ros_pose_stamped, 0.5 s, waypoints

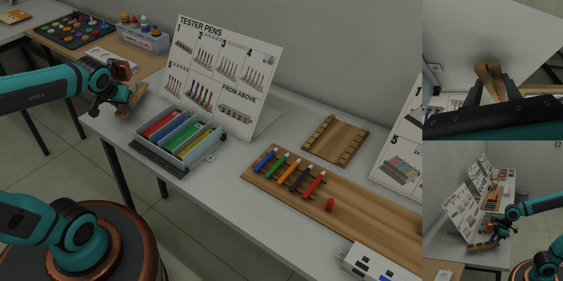R 381 191 47, 37 33 -87, -67 74 0, 43. Base. Camera 155 -769 734, 37 63 -68, 84 -54 -5
pose: {position: {x: 0.3805, y: 0.1906, z: 0.0470}, orientation: {x: -0.348, y: 0.901, z: 0.092, w: 0.242}}
gripper: {position: 0.0435}
base: {forward: 0.0000, left: 0.0000, turn_left: 0.000}

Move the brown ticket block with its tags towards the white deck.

pose: {position: {x: 0.3409, y: 0.1553, z: 0.0285}, orientation: {x: -0.495, y: 0.829, z: 0.133, w: 0.223}}
gripper: {position: 0.0336}
base: {forward: -0.0001, left: 0.0002, turn_left: 0.000}
